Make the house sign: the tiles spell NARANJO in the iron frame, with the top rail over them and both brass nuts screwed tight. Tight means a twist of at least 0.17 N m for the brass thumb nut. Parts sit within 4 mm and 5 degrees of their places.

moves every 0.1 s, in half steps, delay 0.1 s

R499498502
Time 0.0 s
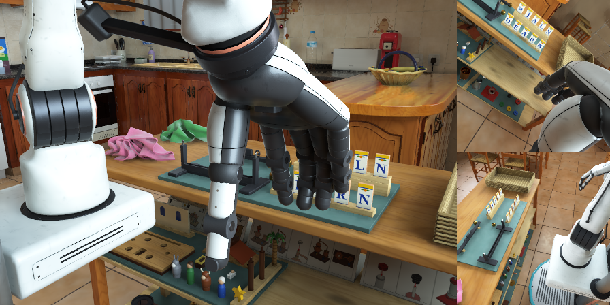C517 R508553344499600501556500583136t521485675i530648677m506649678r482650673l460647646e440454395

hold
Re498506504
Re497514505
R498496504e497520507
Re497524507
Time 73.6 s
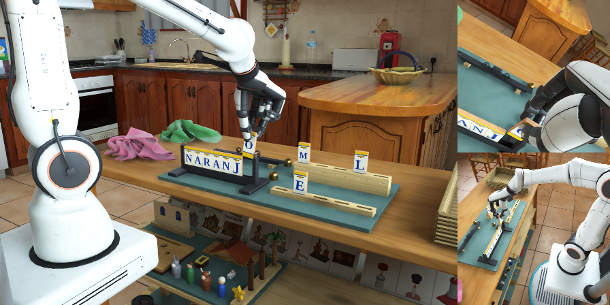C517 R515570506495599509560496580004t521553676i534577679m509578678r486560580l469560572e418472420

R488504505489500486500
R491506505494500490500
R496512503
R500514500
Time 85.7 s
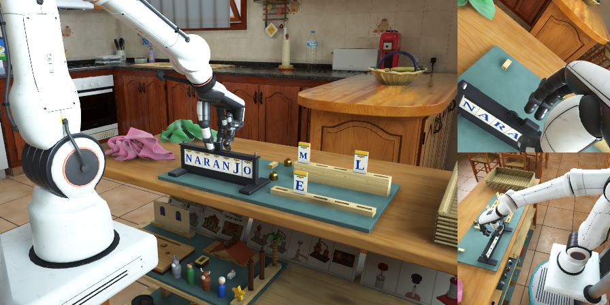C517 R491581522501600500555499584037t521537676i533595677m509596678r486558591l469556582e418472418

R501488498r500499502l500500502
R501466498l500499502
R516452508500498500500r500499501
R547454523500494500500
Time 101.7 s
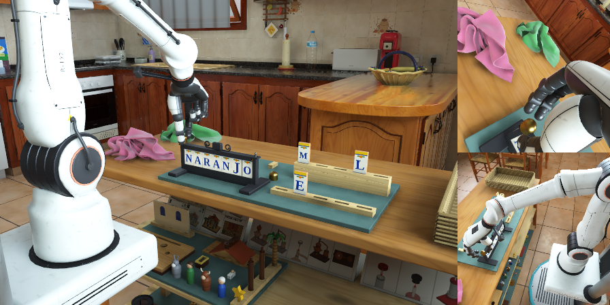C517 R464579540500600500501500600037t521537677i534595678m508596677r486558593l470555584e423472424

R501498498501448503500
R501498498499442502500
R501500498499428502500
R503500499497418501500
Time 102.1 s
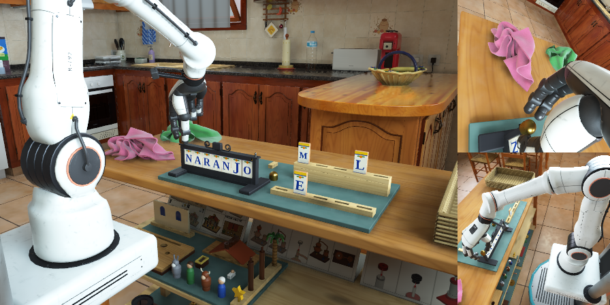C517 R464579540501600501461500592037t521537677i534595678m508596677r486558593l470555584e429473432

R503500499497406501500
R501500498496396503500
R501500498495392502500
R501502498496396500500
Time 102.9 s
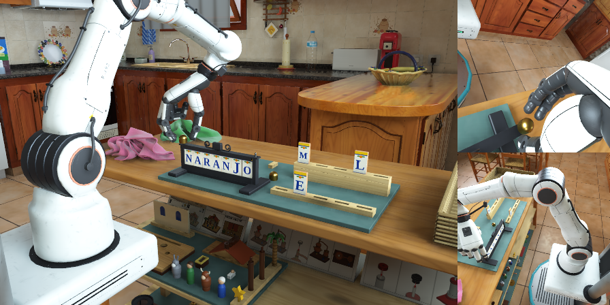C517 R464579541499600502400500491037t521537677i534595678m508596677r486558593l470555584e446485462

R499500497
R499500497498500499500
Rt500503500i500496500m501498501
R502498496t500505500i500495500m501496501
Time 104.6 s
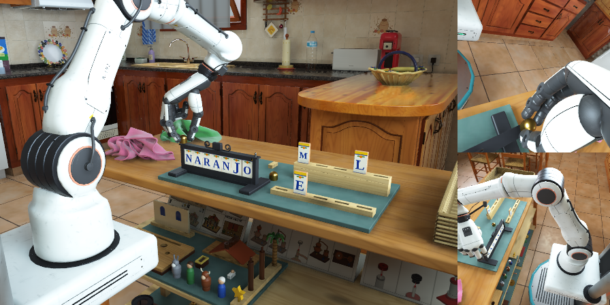C517 R465579540500600500400500491016t522546676i534583678m509584678r486557589l470556580e446485463

Rm500495498r500501496l500501497
R499498497500510500500r500501496l500501497
R499498497500546500500r499501496l500501497
R499498497500582500500t501512497i498493498r499501497l500501497
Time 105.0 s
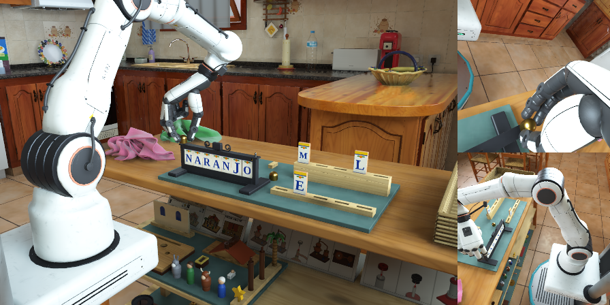C517 R465579540500600500400500494016t522546676i534583678m509584678r486558584l470558575e446485462

R501498498502602501500r499502498
R501498498504608500500
R499498497504602500500r500502499
R500498496504594497500
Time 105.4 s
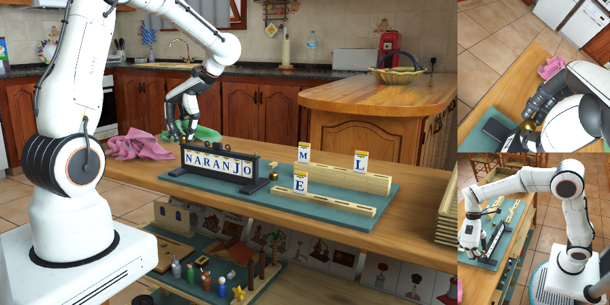C517 R464579540499600498420500560016t521546676i534582678m509584678r485560580l469559572e439477447

R501498498504584497500
R501498498504568497500
R501498498504558497500
R501498498504554497500
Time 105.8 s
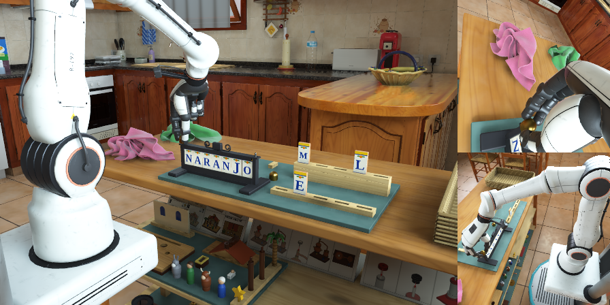C517 R464579540499600499470501596016t521546676i534582678m509584678r486561580l469559572e428473431

R502498496501552498500
R502498496501542498500
R501500498501534498500
R501498498501532498500
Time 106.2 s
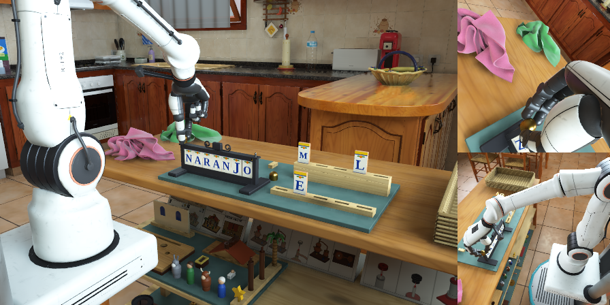C517 R464579540498600500508500600016t521547676i534583679m509584678r486561580l469559572e423472424

R501498498499532497500
R501500498499532497500
R501500498500532500500
R502500496500532500500
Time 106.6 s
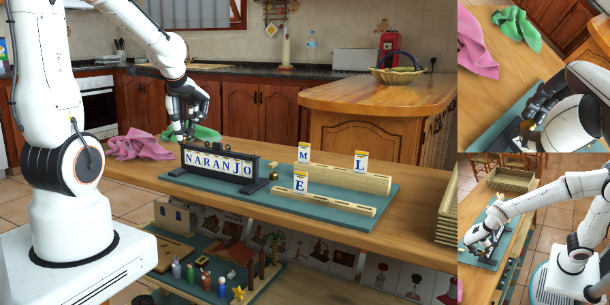C517 R464579540499600500532500595016t521547676i534583679m509584678r486561580l469559572e421472420

R501500498498534499500
R501500498498536499500
R502500496500534500500
R502500496500534500500
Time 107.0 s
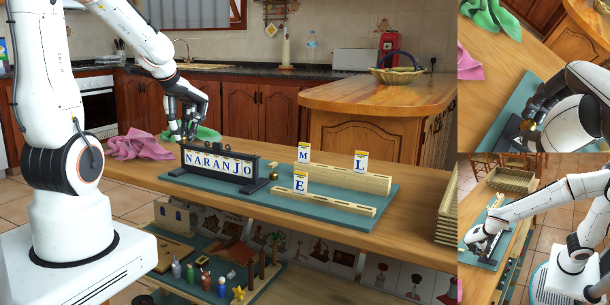C517 R464579540499600500554501584016t521547676i534583679m509584678r486561580l469559572e421472419

R501500498498536499500
R501500498498540499500
R502500496498556499500
R502500496498570499500
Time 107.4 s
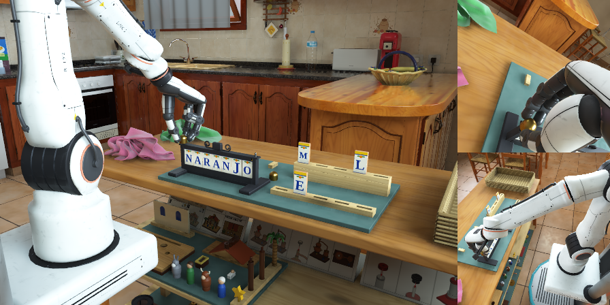C517 R464579540499600501576500565016t521547676i534583679m509584678r486561580l469559572e422472422

R501500498498582499500
R503500499497592501500
R503500499497600501500
R501500498496604503500
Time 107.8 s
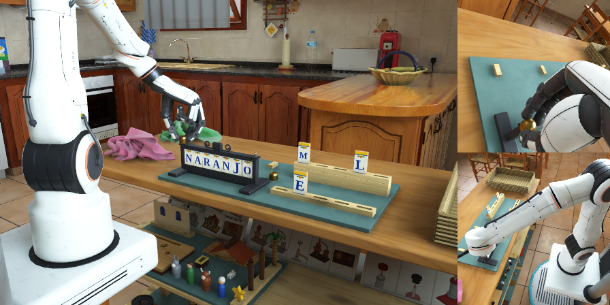C517 R464579540500600501599500511016t522546676i534583679m509584678r486561580l469559572e423473436

R501500498496608503500
R501500498496610503500
R501500498496610503500
R501500498498610504500
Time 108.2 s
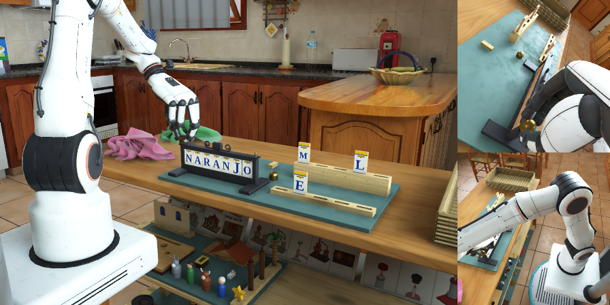C517 R465579540501600501576500435016t521546676i534582678m509584678r486561580l469559572e426480459

R501500498500608504500
R501500498500610504500
R501498498500610504500
R501498498502606505500
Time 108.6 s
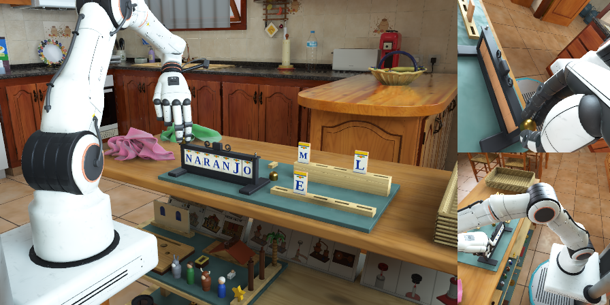C517 R465579540502600500503500400016t521546676i534582678m509584678r486561580l469559572e434490475

R501498498502602505500
R501498498504602506500
R501498498505594504500
R501498498505562503500
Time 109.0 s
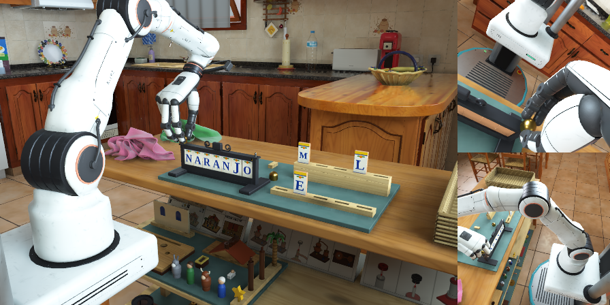C517 R465579540501600498431500428016t521546676i534582678m509584678r486561580l469559572e444492475

R500498500505526503500
hold
hold
Rt503510497m500496499l500501500
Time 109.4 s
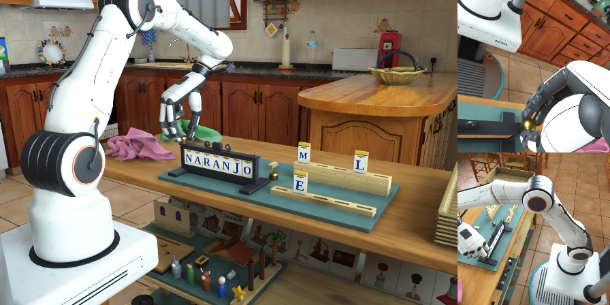C517 R465579540501600499413500451016t521546676i534582678m509584678r486561580l469559572e446490471

R500498500504498502500t501504499i499497499m500498499l500501500
R500498500502496501500t500499500i500501500m500501500l500499500
R500498500502490501500i500501500l500499500
R500498500502460501500t500499500i500502500m500502500
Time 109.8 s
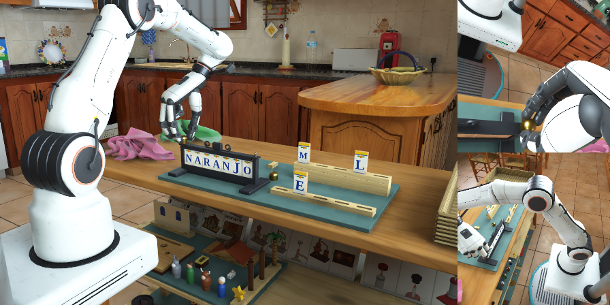C517 R465579540500600499414500450018t521545677i534583679m509585678r486561580l469559572e446490471

R499498497502426501500t500498500i500502500m500502500l501500500
R498500499501406498500t500495500i500504500m500505500r500500501l501500501
R498500499499396497500t500491500i500511499m500509500r500500504l501499502
R500500500499392497500t500494500r500499506l501498507
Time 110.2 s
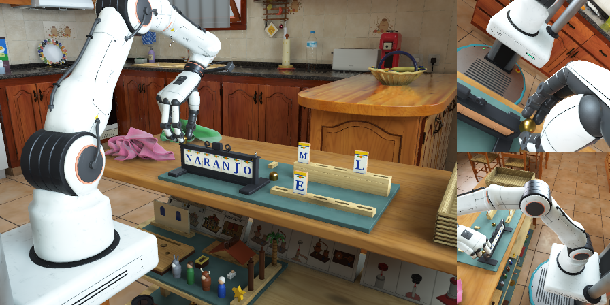C517 R464579540499600501446501416024t521542677i534586679m509588678r486561580l469559572e442492475

R500498500499390497500t500498500r500496509l501498505
R499496497499388497500i500501500r500497507
R499498497497388496500r500498505l501498504
R501498498500388496500r500500503l501498504
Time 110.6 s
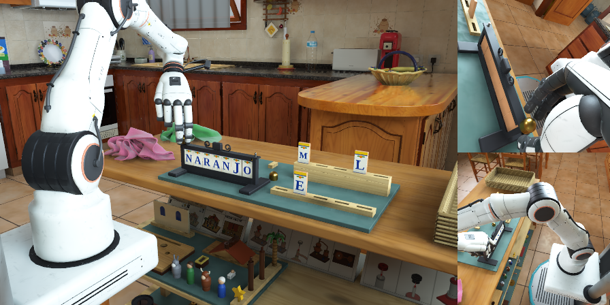C517 R464579540498600501525501403038t521537677i534596678m509595678r486557590l469556578e432487472

R501496498502386496500r500500503
R500494496501390498500l500500502
R499496497501390498500l500501502
R499498497504392497500
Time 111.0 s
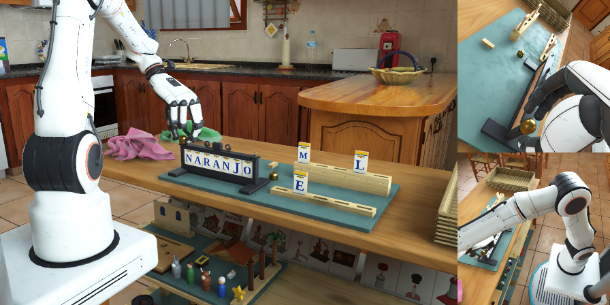C517 R465580540499600500588501453037t521537677i534595678m509595678r486557594l470554583e425478454

R499496497504396497500
R499496497503402499500
R499496497503414499500
R500496496504424500500
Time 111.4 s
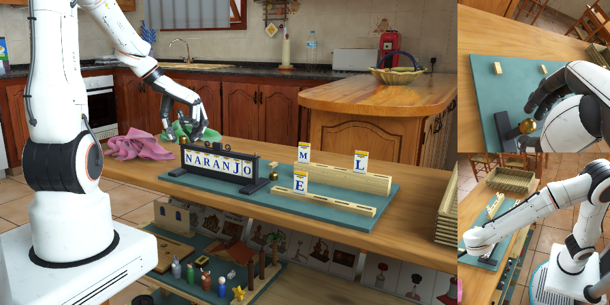C517 R464580540499600498596501529037t521537677i534595678m509595678r486557594l470555584e423472432

R499496497504434500500
R501496498504448500500
R501496498504462500500
R501496498502466501500
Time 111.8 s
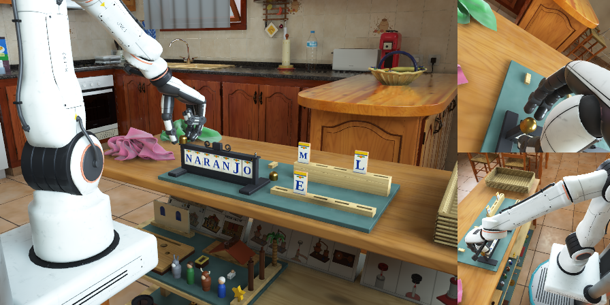C517 R464580540500600499570501571037t521537677i534595678m509595678r486557594l470555584e422472422

R503496499502466501500
R503498499502466501500
R501498498503466499500
R501498498503466499500
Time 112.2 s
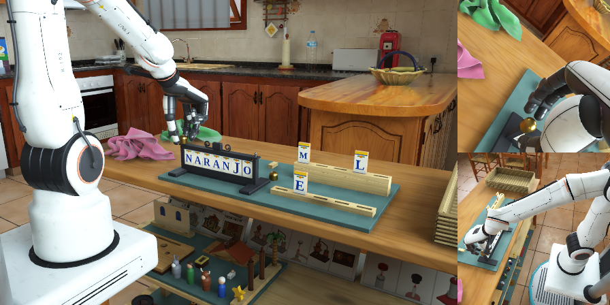C517 R464580540500600499549501587037t521537677i534595678m509595678r486557594l470555584e421472420

R503498499502468501500
R503498499501468503500
R503498499501468503500
R502498501502468501500
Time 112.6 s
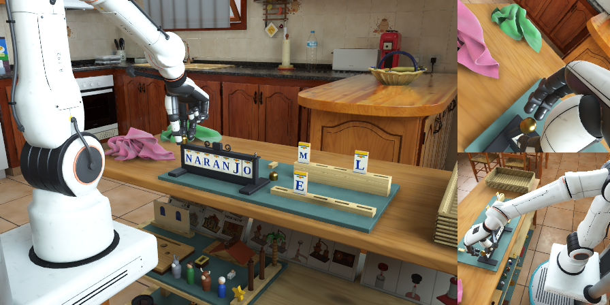C517 R464580539500600499526501597037t521537677i534595678m509595678r486557594l470555584e421472421

R502498501502468501500
R501498498502464501500
R501498498502456501500
R501498498502450501500
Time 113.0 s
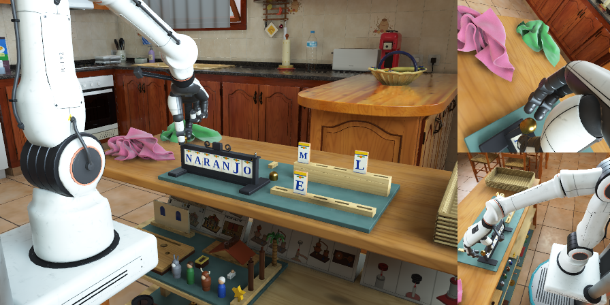C517 R464580540501600500500500600037t521537677i534595678m509595678r486557594l470555584e423472424

R503498499501446503500
R503498499499442502500
R502500501499430502500
R500500500499418502500
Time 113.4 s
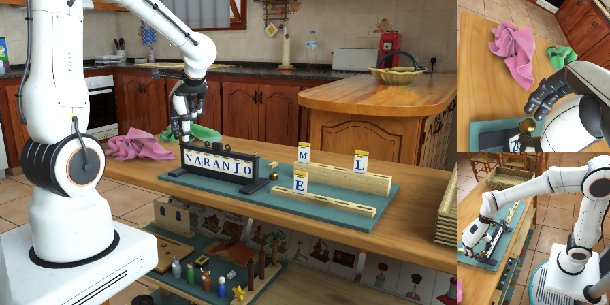C517 R464579540501600501461500592037t521537677i534595678m509595678r486557594l470555584e429473432

R503500499497406501500
R502500496497396501500
R501502498497394501500
R503502499496394500500
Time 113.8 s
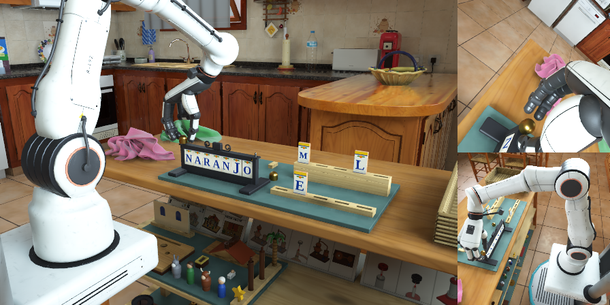C517 R464579540501600502411500545037t521537677i534595678m509595678r486557594l470555584e440478449

R500500500493424501500
R500500500493466501500
hold
hold
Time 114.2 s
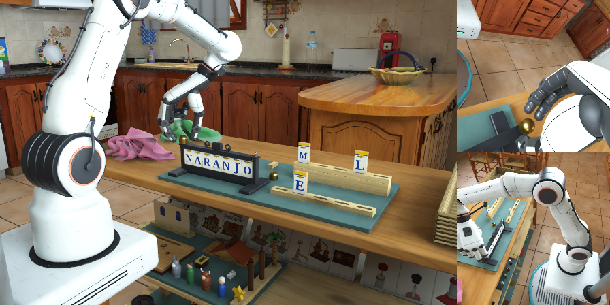C517 R464579540500600501400500490037t521537677i534595678m509595678r486557594l470555584e446485462

hold
hold
Rt500504500i500498500m500497500
Rt500505500i500496500m500495500
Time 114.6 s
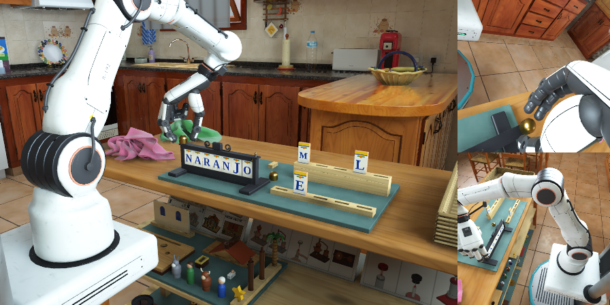C517 R464579540500600500400500491037t521537677i534595678m509595678r486557594l470555584e446485463

Rt500505500i500496500m500495500
Rt500504500i500496500m500495500
Rt500504500i500496500m500495500
Rt500504500i500496500m500495500
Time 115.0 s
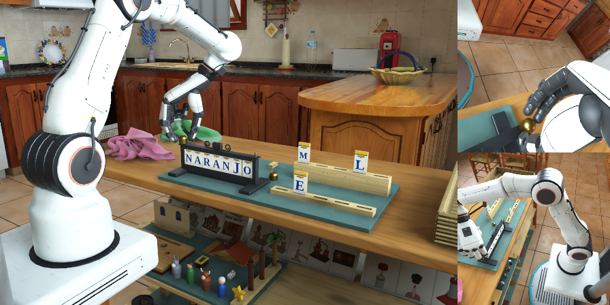C517 R465579540500600500400500491025t521543677i534590678m509588678r486557594l470555584e446485463

Rt500504500i500496500m500495500
Rt500499500i500496500m500495500
Ri500496501m500500499
Ri500496500
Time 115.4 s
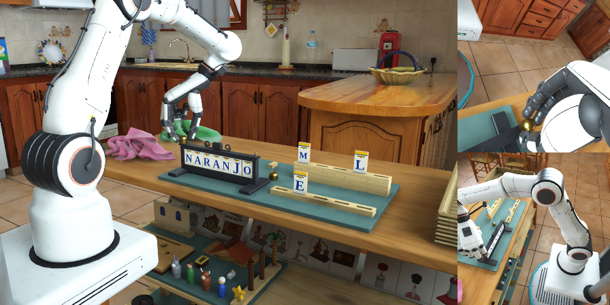C517 R464579540500600500400500491019t521544677i534585678m509584679r486557594l470555584e446485463

Ri500494500
Rt500504499i499497499m500498500
Rt501508498i499496498m500496499r500500497l501501498
Rt501509498m500496499r500500496l501501496
R501498498502510501500t501509498i499495498m500496498r500500496
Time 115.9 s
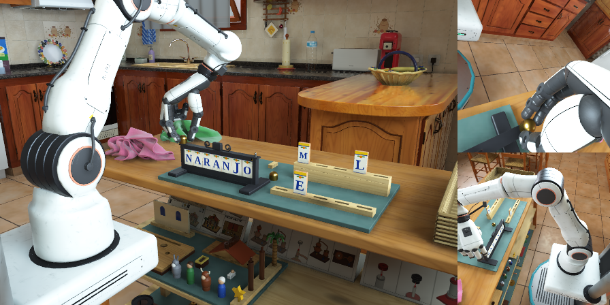C517 R464579540500600500400500491017t521545676i534583678m509584678r486557593l470556584e446485463

R499498497502548501500r500500496l501501496
R499498497500586500500r500500496l501501497
R499498497500606500500m499496499r500501496l500501497
R502496496503610499500t501510497i498494498m499495498r500501496l500501497
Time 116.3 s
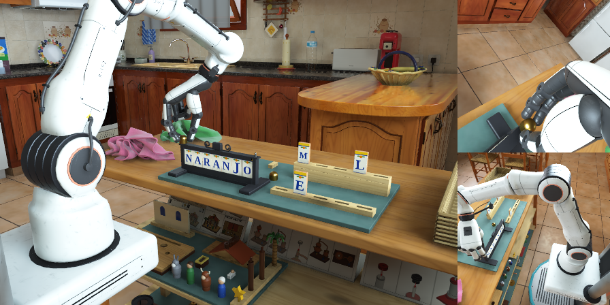C517 R464580540500600499403500525016t521546676i534583678m509584677r486557587l470557578e444481456

R500496496504600500500t501511497r500501496l500501497
R500498496505594498500t501512497m500494498r499501496l500501497
R499498497505582498500i499493498r499501497l500501497
R499496497504566497500r499502497
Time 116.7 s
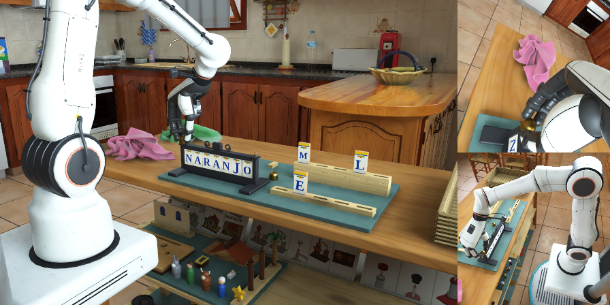C517 R464580540499600498448501585016t521546676i534583678m508583677r486558582l470558574e432474437

R499498497504556497500l500501499
R499498497503554499500
R499498497501550498500
R501498498501542498500
